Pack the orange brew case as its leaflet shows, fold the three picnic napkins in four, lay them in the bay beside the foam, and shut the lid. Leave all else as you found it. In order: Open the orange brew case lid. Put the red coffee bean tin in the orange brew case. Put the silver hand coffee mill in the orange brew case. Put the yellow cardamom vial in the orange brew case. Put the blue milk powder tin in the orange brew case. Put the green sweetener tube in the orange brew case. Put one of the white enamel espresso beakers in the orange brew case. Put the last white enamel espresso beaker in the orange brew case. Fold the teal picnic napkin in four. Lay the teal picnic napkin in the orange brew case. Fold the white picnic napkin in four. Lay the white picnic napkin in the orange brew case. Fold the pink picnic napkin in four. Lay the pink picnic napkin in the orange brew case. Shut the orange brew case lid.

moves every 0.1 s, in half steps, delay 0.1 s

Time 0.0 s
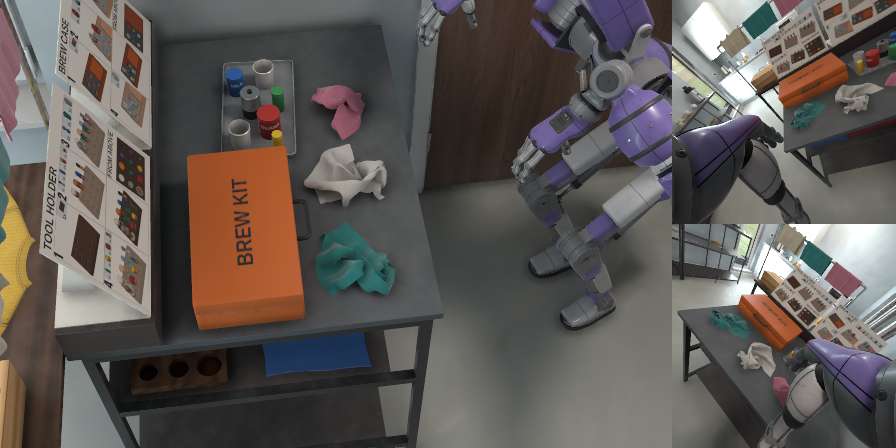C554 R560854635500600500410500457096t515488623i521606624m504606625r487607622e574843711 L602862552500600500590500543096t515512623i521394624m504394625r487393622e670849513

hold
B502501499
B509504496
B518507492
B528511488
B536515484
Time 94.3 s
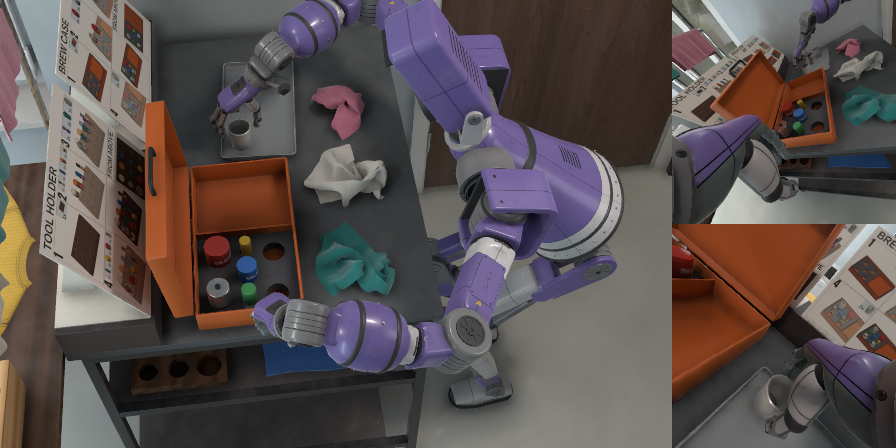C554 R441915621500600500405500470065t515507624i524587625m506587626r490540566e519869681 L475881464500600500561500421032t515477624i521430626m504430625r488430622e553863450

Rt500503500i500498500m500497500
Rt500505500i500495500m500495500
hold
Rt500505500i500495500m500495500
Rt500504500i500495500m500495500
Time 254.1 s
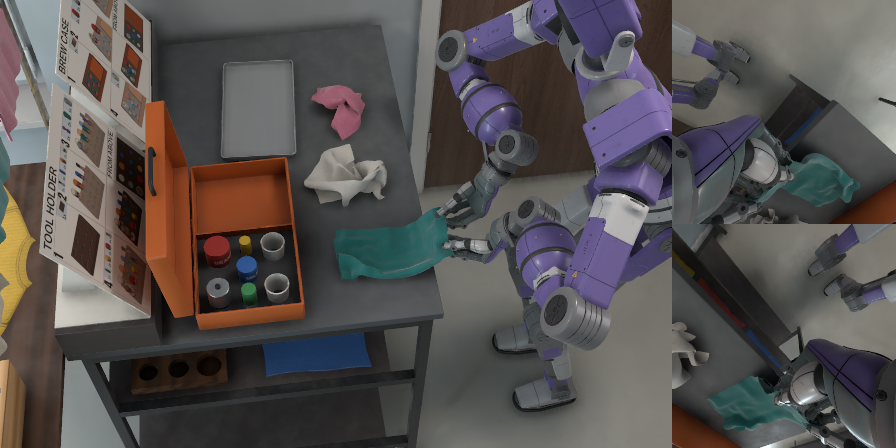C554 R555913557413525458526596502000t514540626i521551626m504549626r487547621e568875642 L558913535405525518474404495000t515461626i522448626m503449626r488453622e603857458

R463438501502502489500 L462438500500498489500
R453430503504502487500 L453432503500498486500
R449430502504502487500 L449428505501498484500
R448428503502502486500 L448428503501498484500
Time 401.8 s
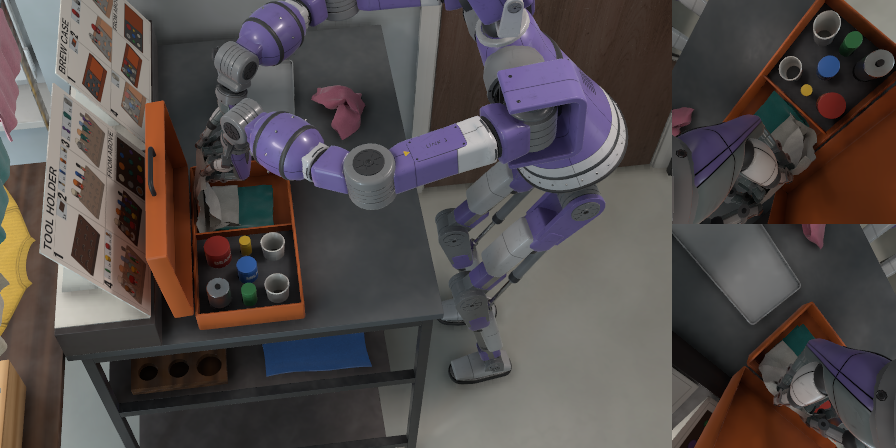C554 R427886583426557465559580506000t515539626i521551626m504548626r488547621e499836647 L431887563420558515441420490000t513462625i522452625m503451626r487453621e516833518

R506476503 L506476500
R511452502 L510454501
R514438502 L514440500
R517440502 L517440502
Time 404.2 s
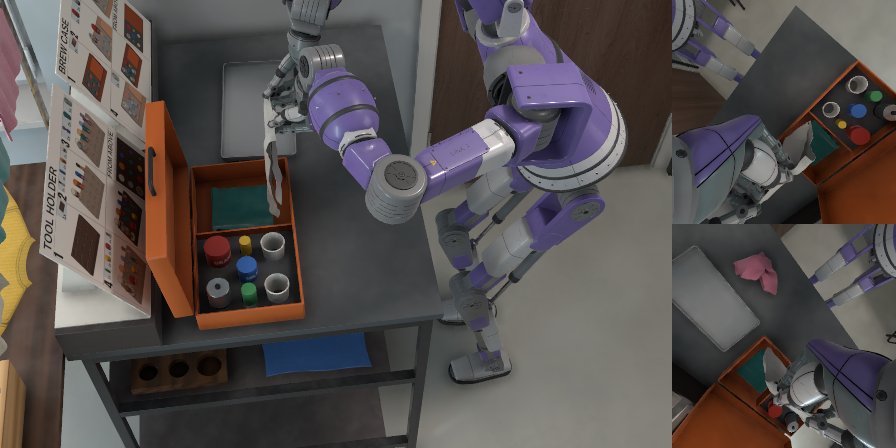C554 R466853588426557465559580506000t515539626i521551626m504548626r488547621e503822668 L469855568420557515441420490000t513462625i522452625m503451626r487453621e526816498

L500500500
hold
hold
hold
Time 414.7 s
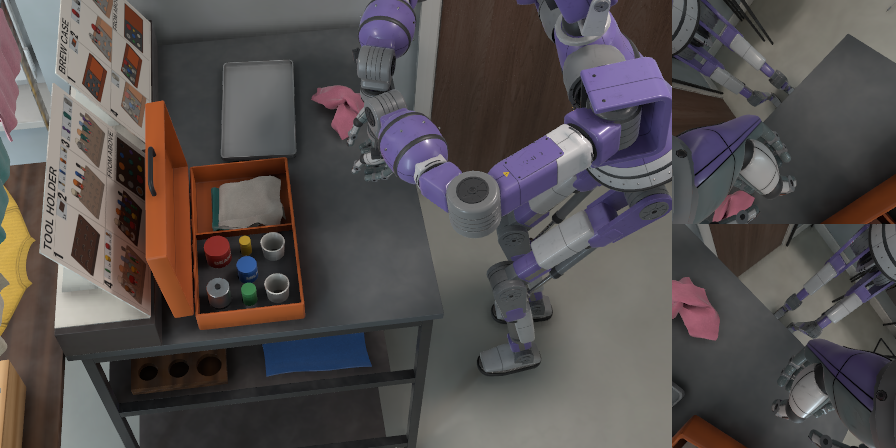C554 R516894590442577473577563510020t515530624i521564625m504565625r488565621e549840666 L518894570436576512423437490021t515471624i521435625m504435625r488435622e568835504

B490501499
hold
hold
hold
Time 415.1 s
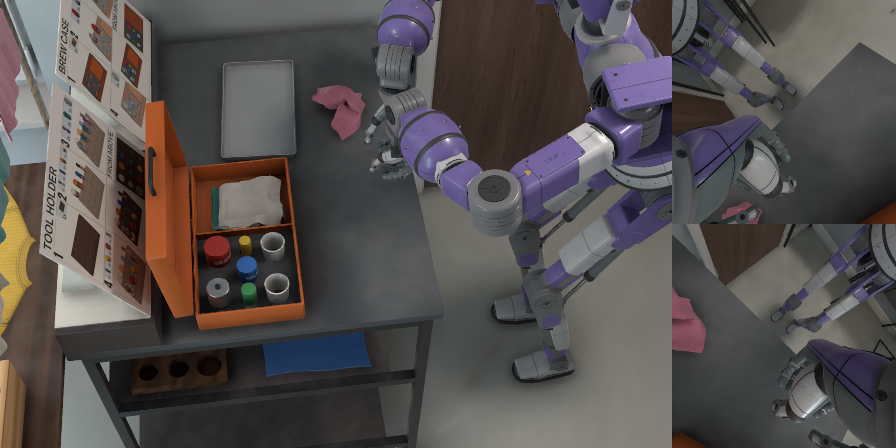C554 R519894591442577473578562509020t515530624i521564625m504565625r488565621e552840666 L522894570437576513423437490021t515471624i521435625m504435625r488435622e570835504

hold
hold
hold
hold
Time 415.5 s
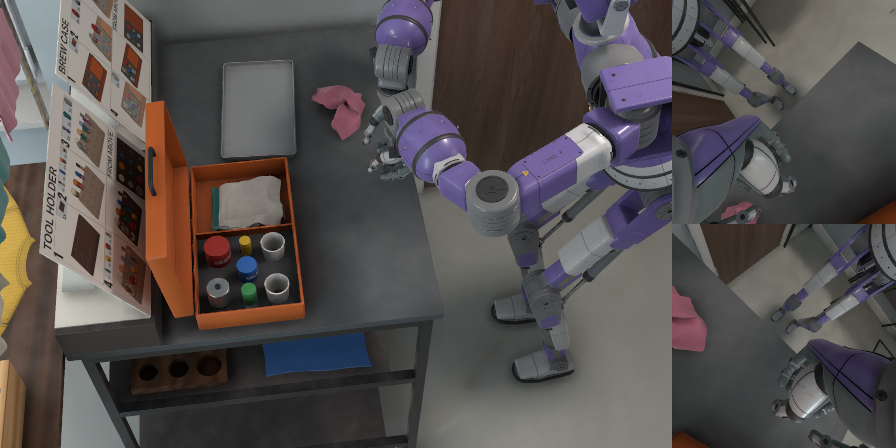C554 R519894591442577473578562509020t515530624i521564625m504565625r488565621e552840666 L522894570437576513423437490021t515471624i521435625m504435625r488435622e570835504

R495500517501510493500t500494500i500506500m500506500r500506500
R490500534500520486500t500488500i500512500m500512500r500511500
R486502542499526483500t500486500i500514500m500514500r500512500
R486504542499526483500r500510500
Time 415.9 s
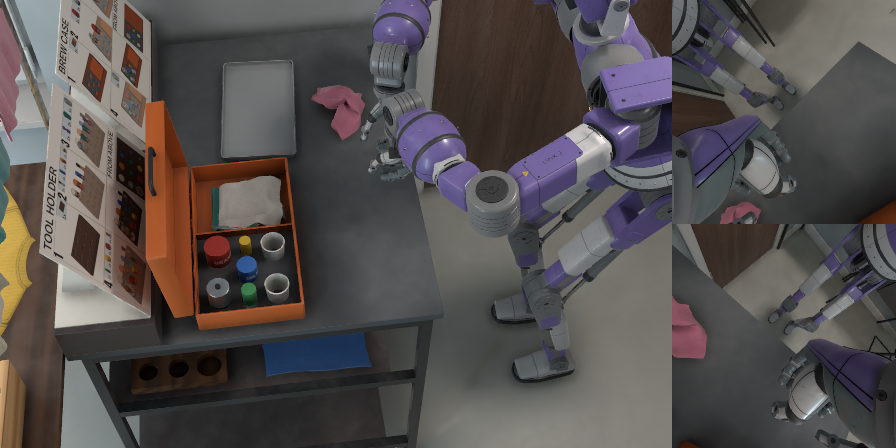C554 R518894595445580478582557502035t515522624i521572625m504572625r488573621e553840669 L522894570437576513423437490021t515471624i521435625m504435625r488435622e570835504

R486502542501524484500
R486502542501524484500
R486502542499526483500
R486502542501526482500
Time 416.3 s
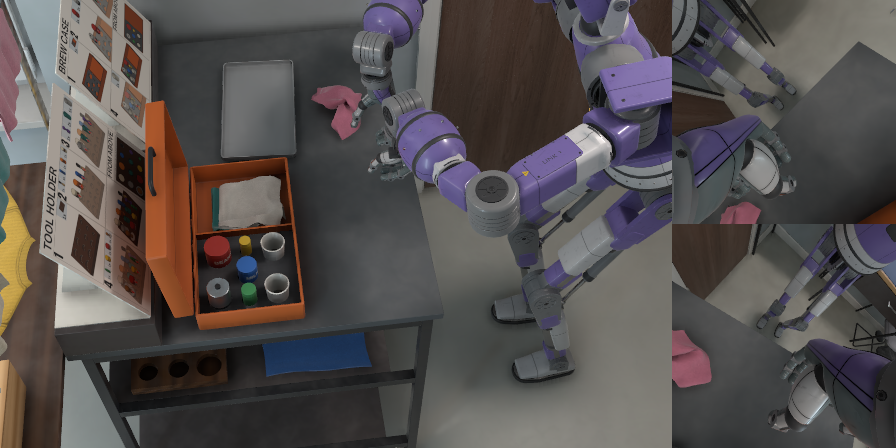C554 R515895604451587488587547487049t515515624i521579625m504579625r488580621e554840672 L522894570437576513423437490021t515471624i521435625m504435625r488435622e570835504

R486502542502524483500
R484502540501524484500
R484502543499526483500
R486502542499526483500
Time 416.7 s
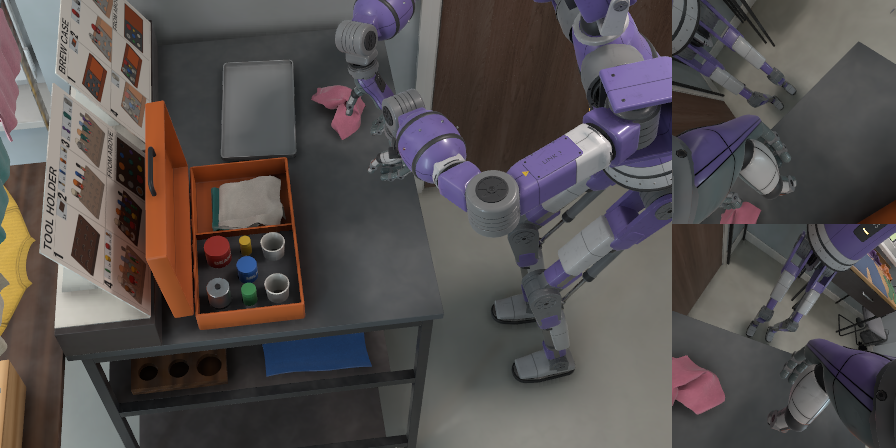C554 R512896614463593497588535469049t515515624i521579625m504579625r488580621e555840674 L522894570437576513423437490021t515471624i521435625m504435625r488435622e570835504

R486502542502526483500
R484502543502526483500e502494504
R484502543501524484500e499490504
R486504542501524484500t500497500i500502500m500502500r500502500e500496503
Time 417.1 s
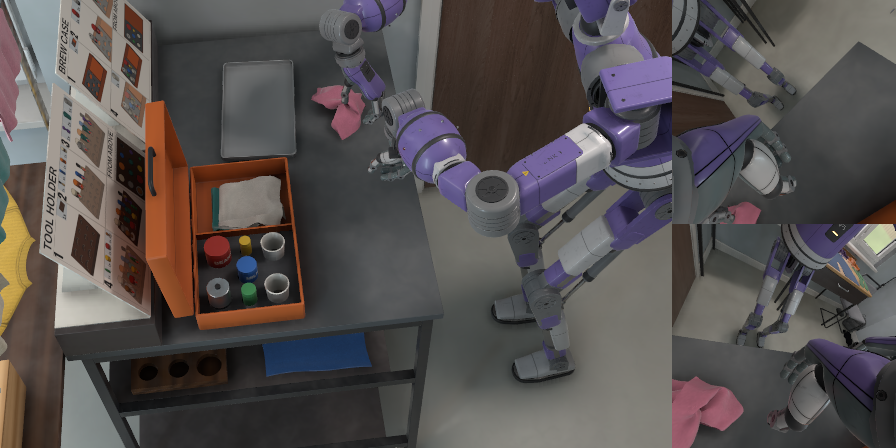C554 R510896622473596503585525455049t515515624i521579625m504579625r488580621e555839675 L522894570437576513423437490021t515471624i521435625m504435625r488435622e570835504

R487506537498526484500t500494500i500505500m500505500r500505500
R490508529495524487500
R492510526495524490500
R492510526495524490500
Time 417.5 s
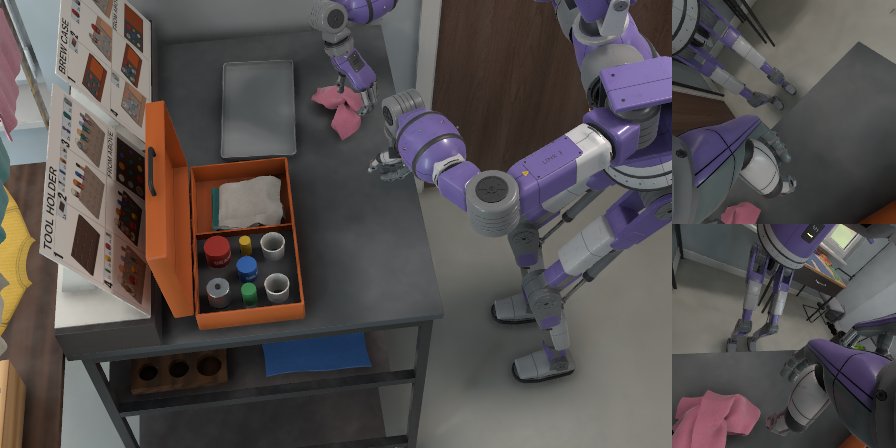C554 R508898630484599505578516440059t515510624i521584625m504584625r488584621e556841676 L522894570437576513423437490021t515471624i521435625m504435625r488435622e570835504

R491510527494524489500
R491510527494524489500
R492508526495524490500
R494510527495526490500
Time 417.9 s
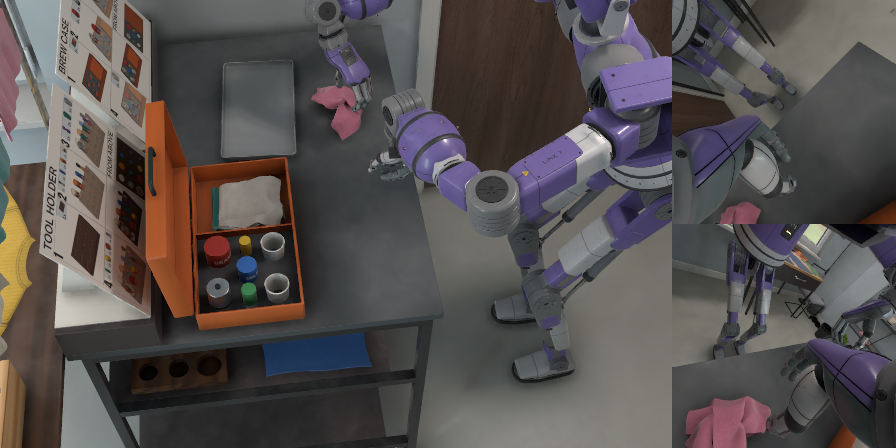C554 R507900635492600503568508427060t515509624i521584625m504584625r487585621e557842677 L522894570437576513423437490021t515471624i521435625m504435625r488435622e570835504

R494510527494526489500
R494510524495522490500
R495506514497514494500
R497502506
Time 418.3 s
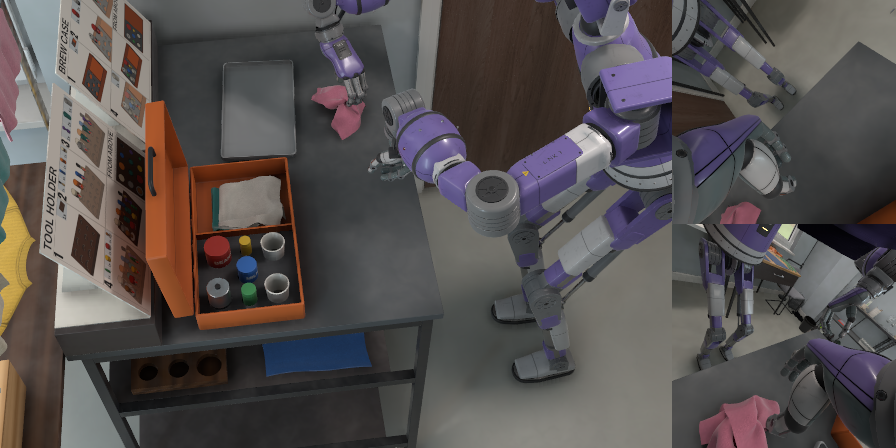C554 R506902640500600500554500416060t515509624i521584625m504584625r488585621e558844678 L522894570437576513423437490021t515471624i521435625m504435625r488435622e570835504

hold
hold
R497504506499508507500t500499500i500501500m500501500r500501500
R493510510499518516500
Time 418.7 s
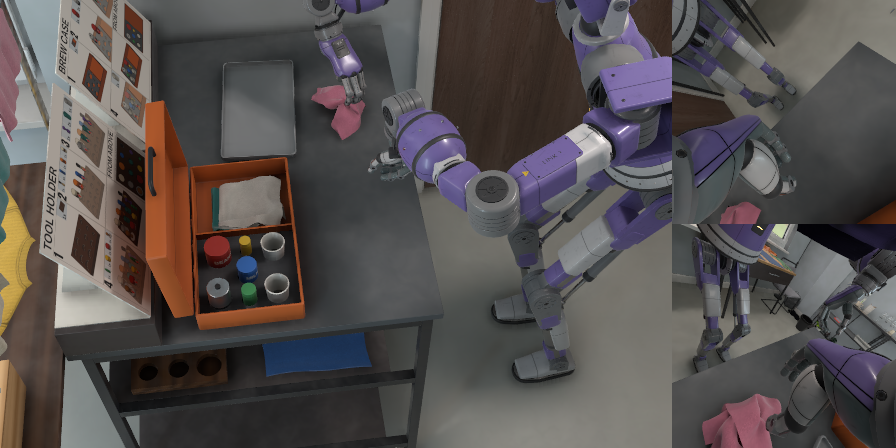C554 R505902640500600500553500415060t515509624i521584625m504584625r488585621e559844679 L522894570437576513423437490021t515471624i521435625m504435625r488435622e570835504

R491512516499524518500i500501500
R489510515499524518500
R491512513499522518500
R491514513499522518500e532498539
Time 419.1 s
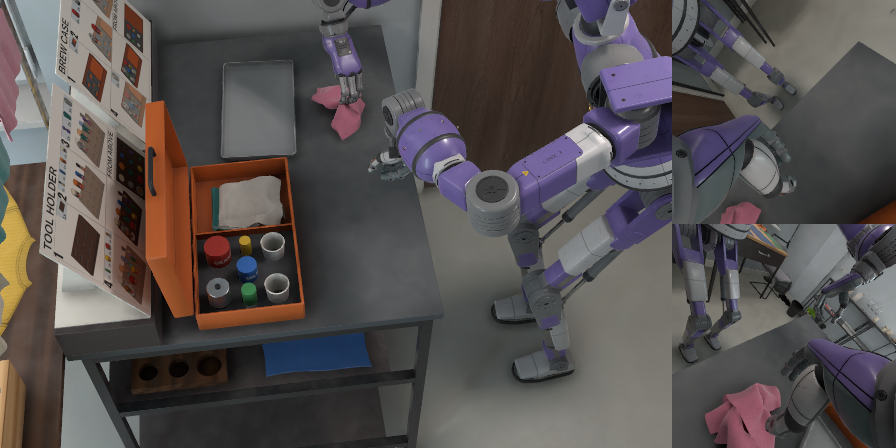C554 R503904643487599501538506408061t515508624i521585625m504585625r487586621e565845688 L522894570437576513423437490021t515471624i521435625m504435625r488435622e570835504

R491512513499522518500
R491512513499524518500
R491512513499524518500
R488516513499522518500
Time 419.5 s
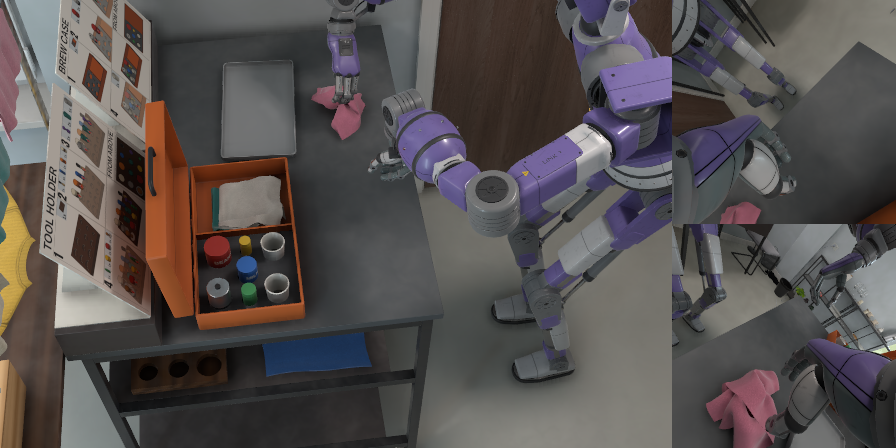C554 R500907646474597504521510403061t515508624i521585625m504585625r487586621e571845694 L522894570437576513423437490021t515471624i521435625m504435625r488435622e570835504

R482542511499512513500
R478568506
R479566502
R484548502500500500500
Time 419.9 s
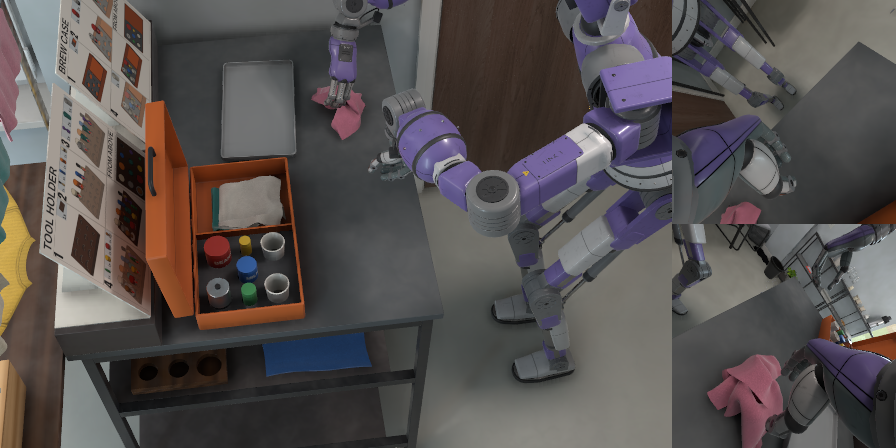C554 R496916648468595506513510401061t515508624i521585625m504585625r487586621e571850692 L522894570437576513423437490021t515471624i521435625m504435625r488435622e570835504

R489534503
R490530502
R493520502
R497508500
